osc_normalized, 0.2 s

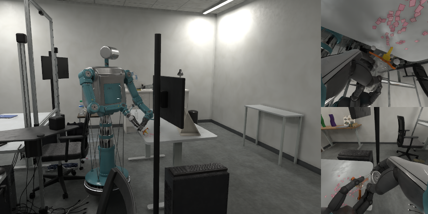R 404 57 110, 40 54 -74, 71 -70 -13, 28, tips 16 28 123, 24 70 125, 6 71 125. L 418 83 85, 53 -84 6, 46 34 82, 26, tips 16 -30 123, 23 -73 125, 6 -69 124. Base. Camera 1846 -1386 626, -62 76 -17, 77 63 1

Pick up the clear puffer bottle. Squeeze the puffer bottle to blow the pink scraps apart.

[0.000, 0.000, 0.000, 0.000, 0.000, 0.000, 0.81, 0.007, 0.057, -0.029, -0.005, -0.038, -0.006, -0.006, -0.037, -0.014, 0.000, 0.000, 0.000, 0.000, 0.000, 0.000, 0.90, 0.004, -0.037, -0.020, -0.008, 0.027, -0.013, 0.000, 0.028, -0.014, 0.000, 0.000, 0.000]
